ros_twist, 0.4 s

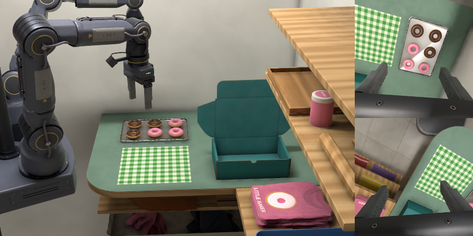R 368 -253 373, -1 0 -100, -14 99 0, 86. L 526 161 372, -1 0 -100, 27 96 0, 86. Base. Camera -147 -1585 1000, 39 81 -44, 90 -44 -2

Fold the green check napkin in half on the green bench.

right_twist: {linear: {x: 0.031, y: 0.040, z: -0.130}, angular: {x: 0.00, y: 0.00, z: 0.42}}
right_gripper: {position: 0.086}
left_twist: {linear: {x: 0.003, y: -0.054, z: -0.131}, angular: {x: 0.00, y: -0.01, z: -0.72}}
left_gripper: {position: 0.086}
cmd_vel: {linear: {x: 0.000, y: 0.000}, angular: {z: 0.000}}
